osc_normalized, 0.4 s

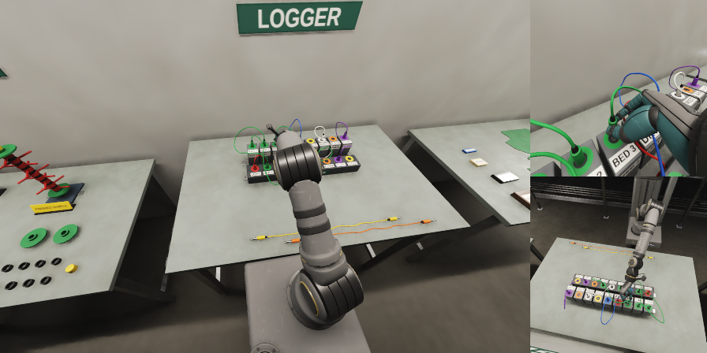R 699 -20 992, 58 40 -71, 56 -83 0, 2, tips 13 29 104, 13 50 106, 6 37 55. Base. Camera 16 147 1544, 63 -10 -77, -16 -99 0

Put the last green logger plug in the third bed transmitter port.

[0.001, 0.007, -0.108, 0.000, 0.000, 0.000, 1.00, 0.007, 0.050, -0.033, 0.013, -0.047, -0.039, 0.000, 0.000, -0.010, 0.000, 0.000, 0.000]
